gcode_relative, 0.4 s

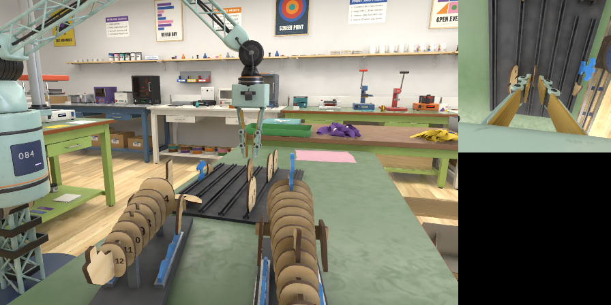R 947 209 122, 0 0 -100, -100 1 0, 22. Camera 1202 -857 363, -29 93 -22, 95 30 0

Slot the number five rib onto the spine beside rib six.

G91 G1 X-0.3 Y-0.5 Z-13.8 A0.2 B0.3 C0.3 S0.0
